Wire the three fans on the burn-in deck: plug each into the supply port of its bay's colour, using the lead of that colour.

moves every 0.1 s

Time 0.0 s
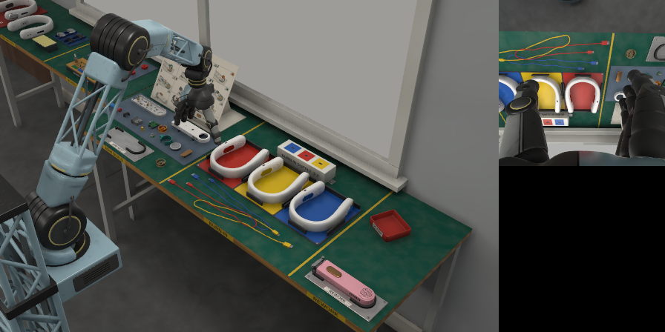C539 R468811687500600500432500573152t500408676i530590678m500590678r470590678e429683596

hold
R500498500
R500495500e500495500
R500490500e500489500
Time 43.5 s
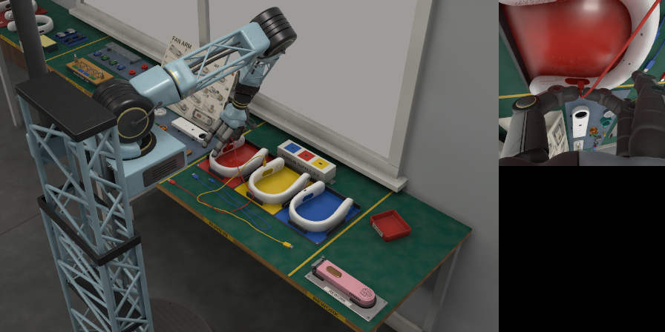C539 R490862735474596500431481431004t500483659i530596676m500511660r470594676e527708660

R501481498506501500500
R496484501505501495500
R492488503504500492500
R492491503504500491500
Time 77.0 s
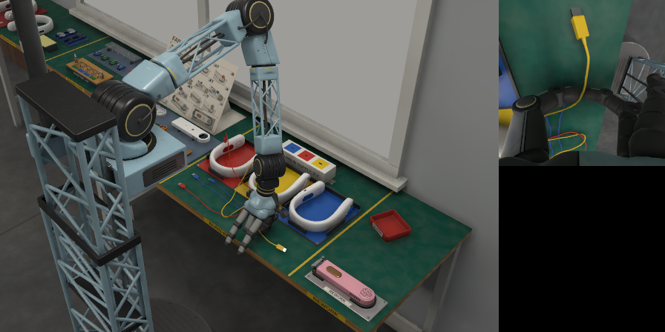C539 R519875620489599489431485430009t500483658i530617663m500515660r470618663e509704679

R500494500i500509492m500507501
R500493499t500498500m500502500r500504496
R500493499
R500496500i500502499r500501499
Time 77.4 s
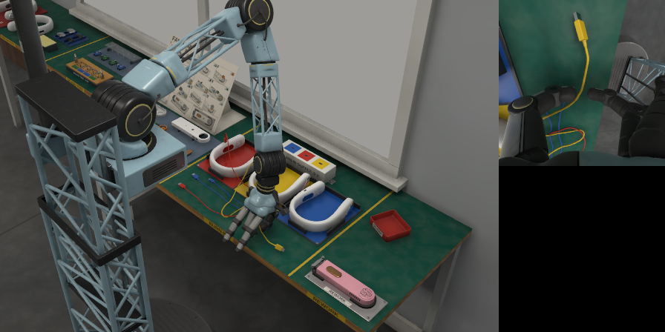C539 R519872620489599489431485430017t500479658i530624657m500519660r470624657e509701679

Ri500501500
hold
hold
hold
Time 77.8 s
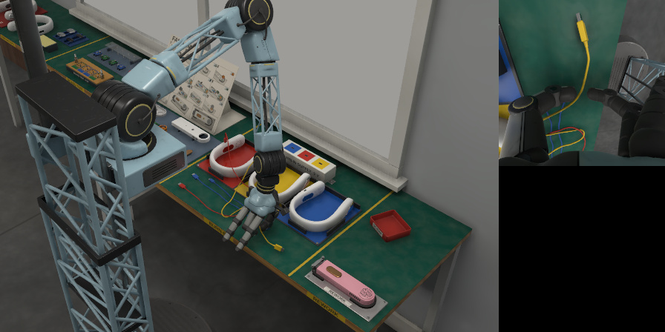C539 R519872620489599489431485430016t500479658i530625657m500519660r470625657e509701679

hold
hold
hold
hold
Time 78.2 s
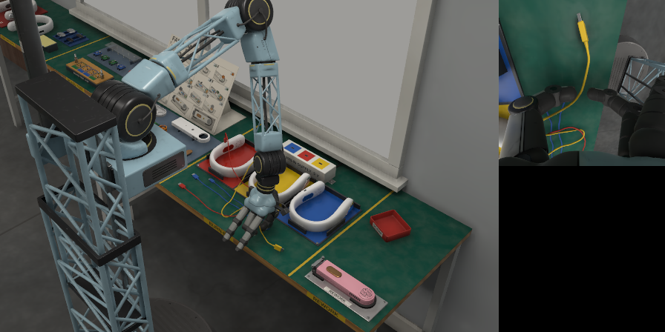C539 R519872620489599489431485430016t500479658i530625657m500519660r470625657e509701679

hold
R500490500t500499500m500501500
R500480500t500496500m500504500
R500470499500500499500
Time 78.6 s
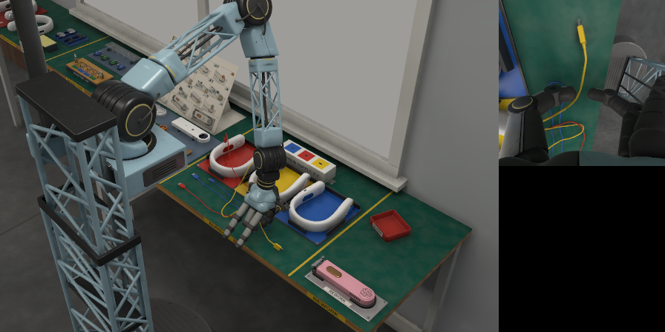C539 R519866620490599489430485430020t500477658i530625657m500521660r470625657e508697678

R501467497499499498500
R505480493497496494500m500501500e477490516
R509497489495494489500e465523537
R511506487493493487500e457542547
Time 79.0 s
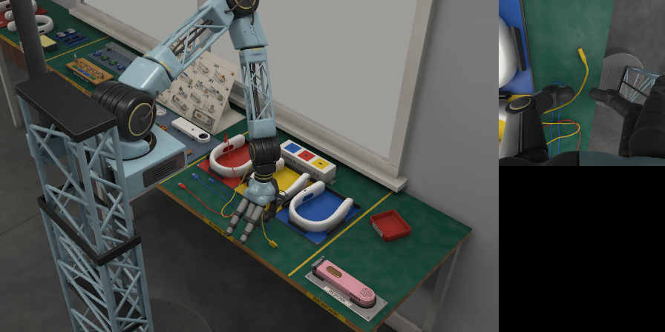C539 R523860616504598483434489425024t500475658i530625657m500523660r470625657e494698690

R513510487493492486500e458547544
R513514485492492486500e459554539
R512516485492492486500e458558535
R510514489493493488500
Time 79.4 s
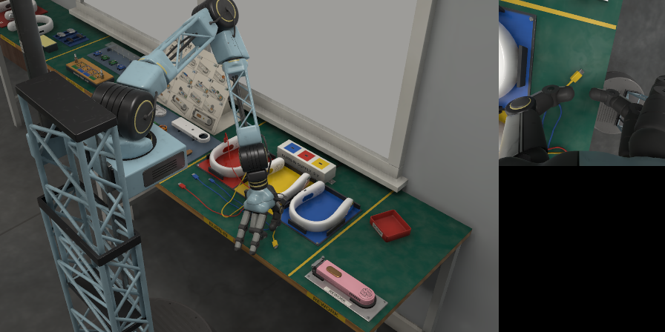C539 R527865610522594475441492420024t500475658i530625657m500523660r470625657e482714700

R507510492495496491500
R504506495498498495500
R502503498499499498500
hold
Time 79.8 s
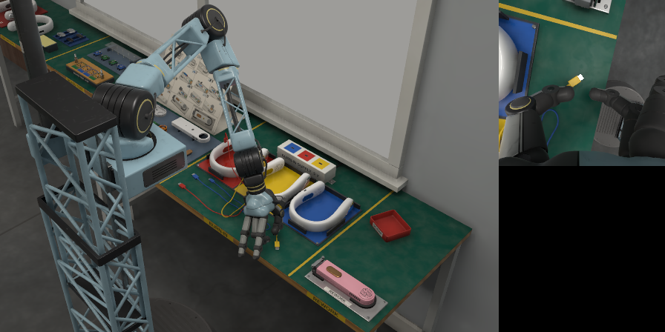C539 R529867609528592473443493418024t500475658i530625657m500523660r470625657e473726706

hold
hold
hold
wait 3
R501494501501504500500
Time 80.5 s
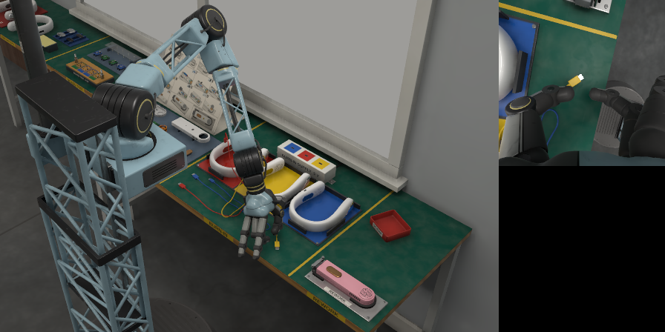C539 R529867609528592473443493418024t500475658i530625657m500523660r470625657e473726706

R502489502501509501500
R503491504502515501500
R504497506502521501500
R505501507501522502500e549453463
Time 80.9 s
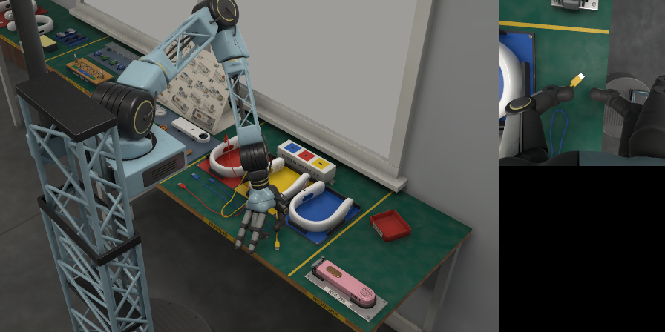C539 R530864611520593469424495436024t500475658i530625657m500523660r470625657e490705694

R506502507501520502500e549459458
R505502506501520501500e549464453
R505502506500520501500
R506503506499520501500
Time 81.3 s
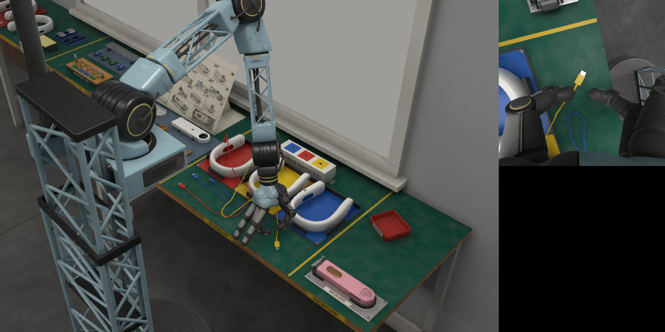C539 R532865613510593465409494458024t500475658i530625657m500523660r470625657e505694679

R506503506499520500500e539482452
R505503506499521500500e532490459
R503503506498520501500e527495465
R503503505498516501500
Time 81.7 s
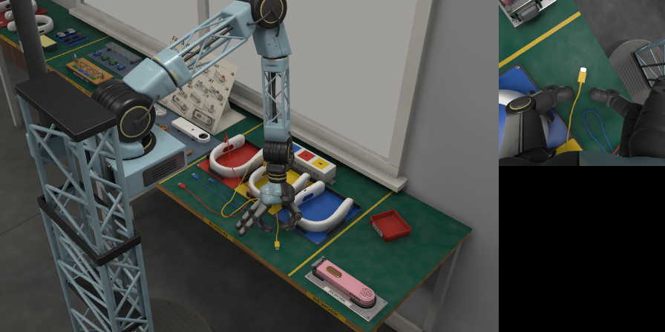C539 R534866616499592461401494488024t500475658i530625657m500523660r470625657e519689662

R503503503499511500500
hold
hold
hold
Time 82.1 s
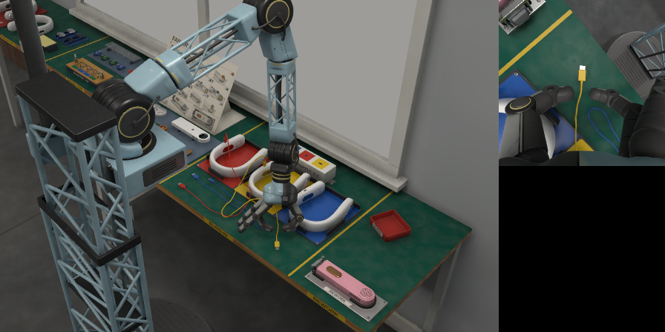C539 R534867616495592461400494497024t500475658i530625657m500523660r470625657e522690658

hold
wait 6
R499502499500501500500
R499505498
R500506497500500501500
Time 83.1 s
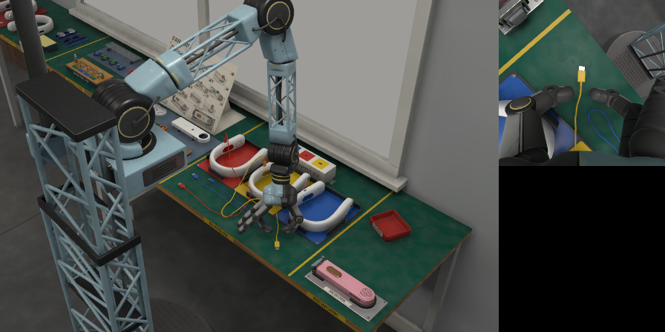C539 R534868616495592461400493498024t500475658i530625657m500523660r470625657e522691658

R500505498
R500504498
R499505498
R499505497
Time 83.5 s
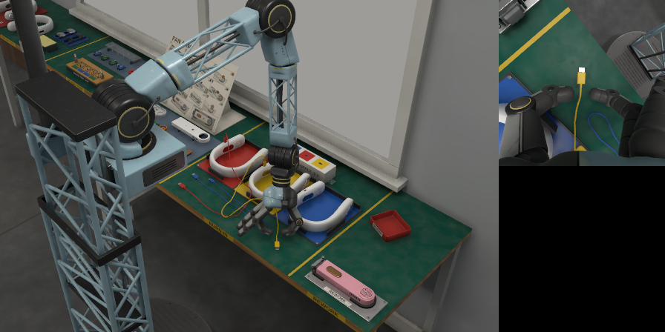C539 R534871615494592461400493498024t500475658i530625657m500523660r470625657e524693658

R500505497500501501500
R500505497
R500505497
R499505498
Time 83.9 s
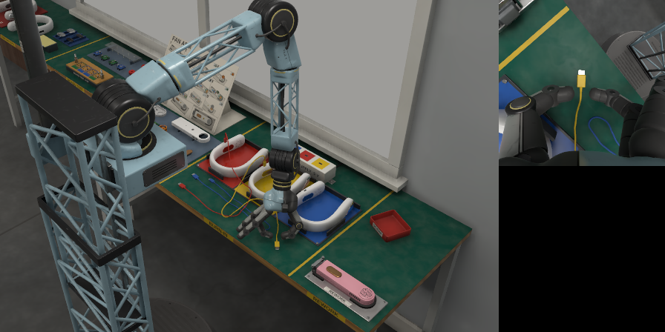C539 R534873613493592461400492499024t500475658i530625657m500523660r470625657e525695656

R499505499
R500505499
R500506499
R500505499
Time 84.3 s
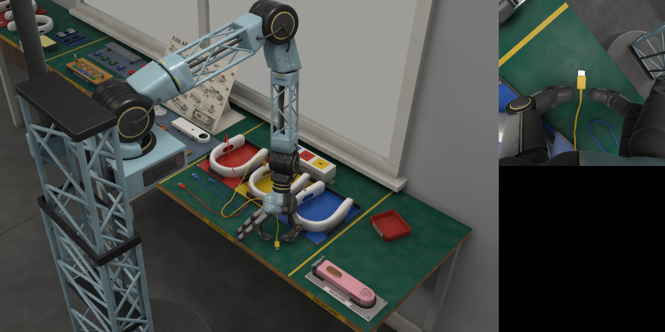C539 R534875613493592461400492499024t500475658i530625657m500523660r470625657e526698657

R500504500
R500503500
R500503500
R500500500
hold
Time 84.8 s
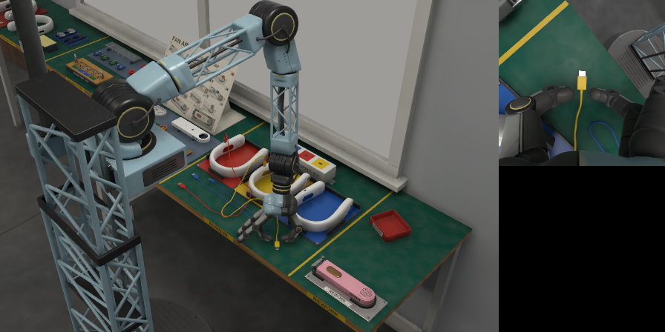C539 R534876613493592461400492499024t500476657i530625657m500523660r470625657e526699657

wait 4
Rt500503501m500497500
R499500500t500505501m500495500
Rt500505500m500495500
Rt500504500m500495500
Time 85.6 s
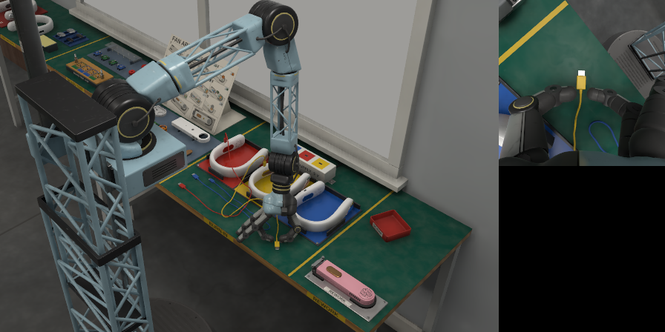C539 R533876613493592461400492499015t500479658i530625657m500518660r470625657e526698657

R500500500t500503500m500495500
Rt500503500m500495500
Rt500504500m500495500
Rt500504500m500495500
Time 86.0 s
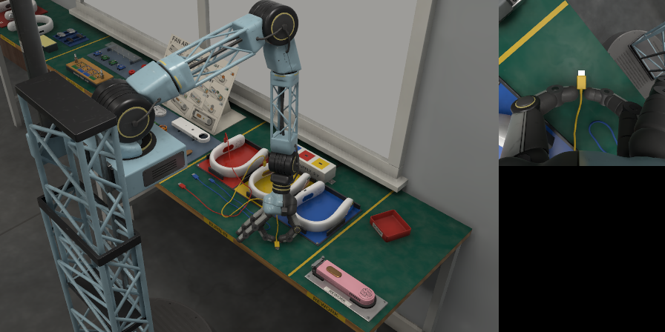C539 R534876613493592461400492499008t500482659i530625657m500514661r470625657e526698657

Rt500500499m500498499
Rt500501498i500497502m500495497r500496504
Rt500502498i500493506m500494496r500493506
R500501500i500493506m500495497r500493506
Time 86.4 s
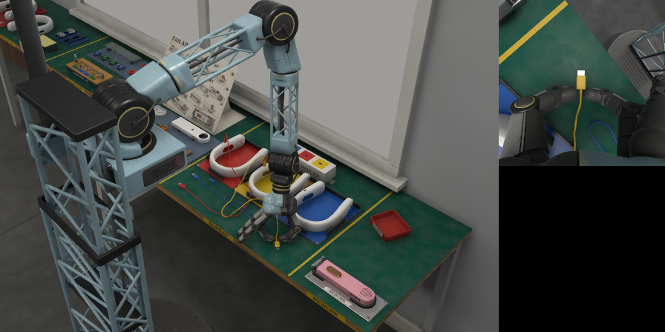C539 R533876613493592461400492499008t500481658i530620661m500513661r470620661e526698657

Ri500492506m500496498r500494505
Ri500495504r500494504
Ri500497502r500495503
Ri500496502m500495498r500496503
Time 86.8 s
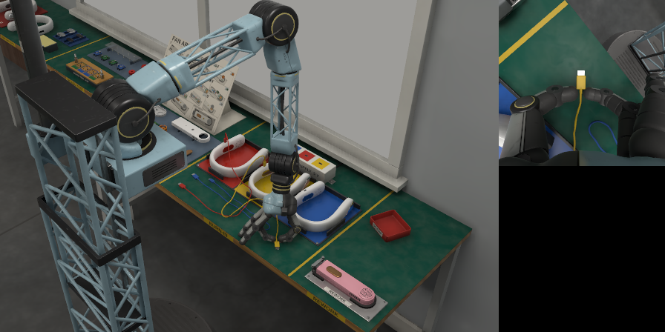C539 R533876613493592461400491499008t500481658i530614666m500513661r470617663e526698657

Rm500495497r500492505
Rt500504498i500495503m500494497
Ri500493504r500492505
Ri500493504r500492505
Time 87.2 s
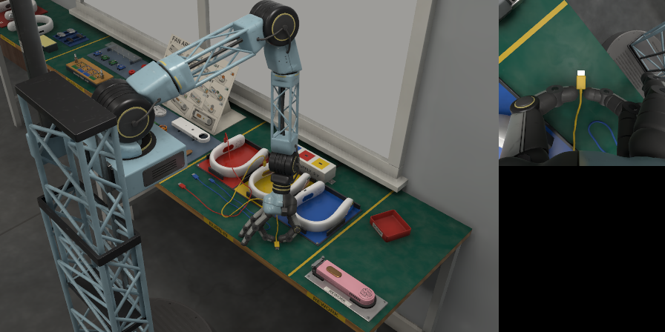C539 R533876613492592461400491499008t500481658i530607670m500513661r470615664e527698656

Ri500493504
R501499500t500506497m500491495
R501495500t500508496i500497502m500487493r500492505
R501492500t500509495i500496502m500486492r500492505
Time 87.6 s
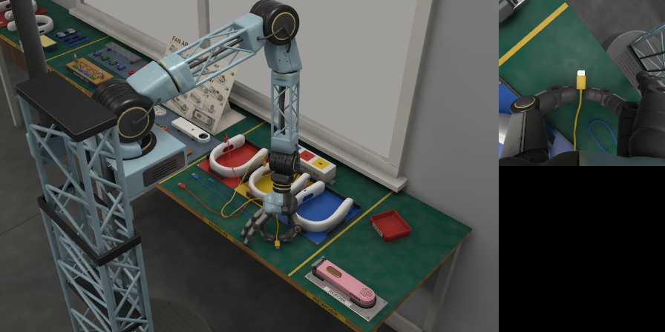C539 R534874613492592461400491499008t500481658i530601673m500513661r470609668e526697656

R500491501t500508496i500495503m500488493r500492505
R499488500t500505497i500494503m500492495r500493504
R499482500501501499500m500493496r500493504
R500472500503502498500r500493504
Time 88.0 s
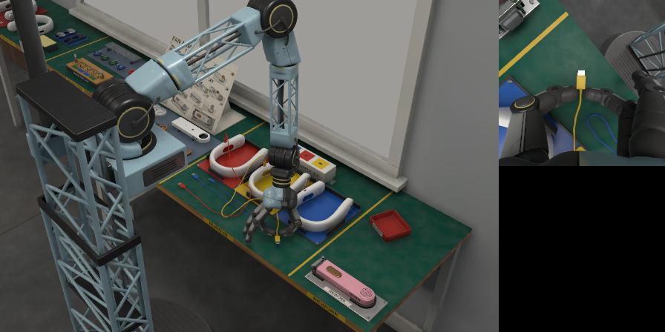C539 R533868613493592462400493499008t500481658i530596676m500513661r470601673e525692655

R501462501506504496500t500505498r500494503
R501458502511505494500
R502462504516506492500
R503469507520505491500t500506497m500491495
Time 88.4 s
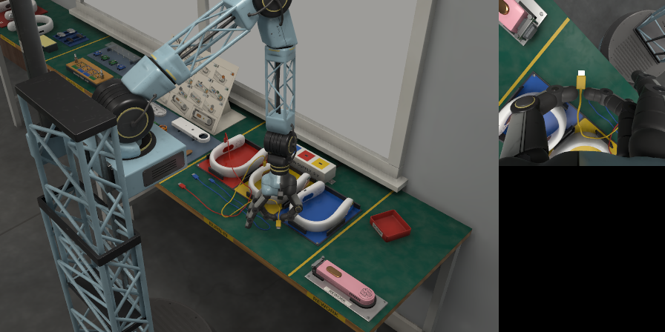C539 R534851615501598480400503507008t500481659i530595676m500513660r470596675e521672646

R505474511522503490500t500507496m500490494r500499501
R506477515521498490500m500489494e500474465
R508480521519492491500t500508495m500488493e502481468
R511484525516486492500t500509495m500486492e502488476
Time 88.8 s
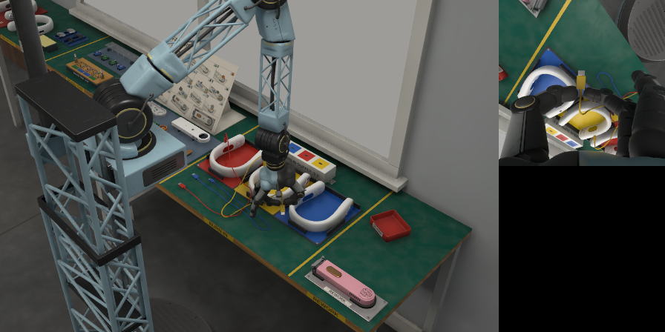C539 R538842623515598510401515503008t500482659i530595676m500513660r470595676e519660633

R512488528511480494500r500499500e500492484
R513490530506477496500e499494490
R513492530503477497500
R513494529502477497500
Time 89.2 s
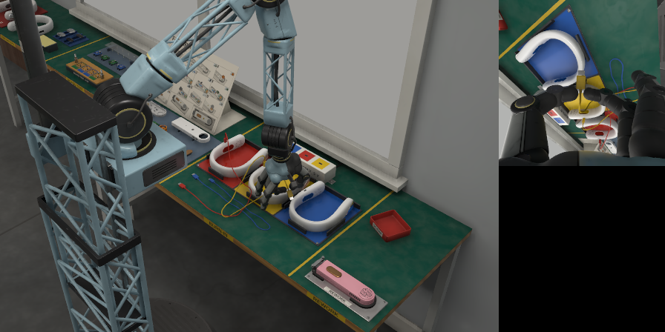C539 R543837636516596523407522471008t500481659i530595676m500513660r470594676e518656629

R513496529502476497500
R512496528502476497500
R512497527503476497500
R512498526502477498500
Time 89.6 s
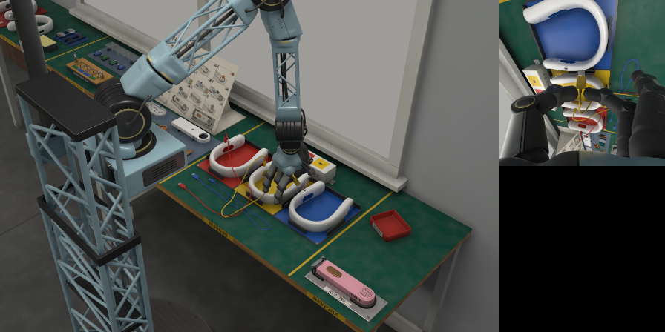C539 R549836649510595530424527441008t500481659i530595676m500513660r470594676e520656625

R511499524502479499500
R510499522502481499500e502505504
R510499523501480499500e494507530
R509500527500477499500t500508495i500499500m500488493e492508537
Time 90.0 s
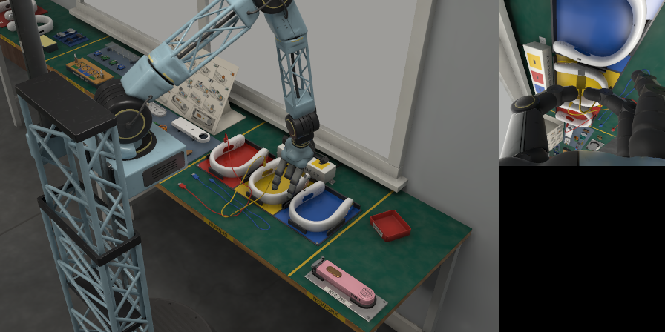C539 R553836659502594533446528421008t500481659i530595676m500513660r470594676e521659627

R511501525499476500500t500509495m500487493
R511501522499476500500
R510501523498477500500
R510501523497477500500e489516538
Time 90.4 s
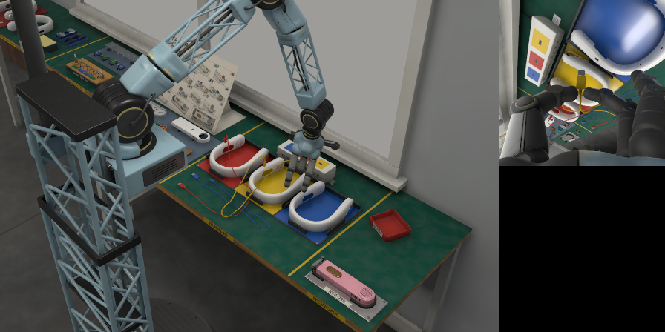C539 R558836669490595529478526406008t500482659i530594676m500513661r470594676e518664642

R510502522496477501500e488518539
R509503522496477501500e490519534
R509503520495477501500
R509503519494477501500
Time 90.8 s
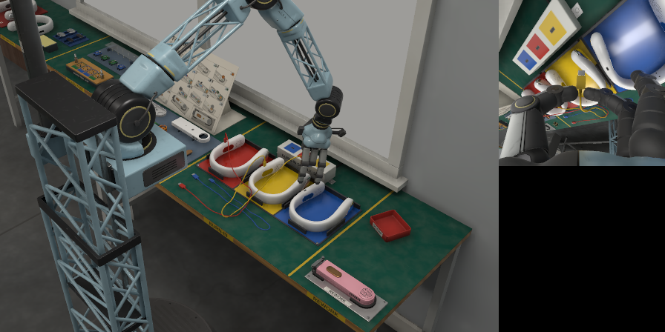C539 R562837678480597517512519403008t500482659i530594676m500513661r470594676e513672657

R507505520493477501500
R507506519492478501500
R507507517491479501500e484531537
R507508516490479502500e477538544
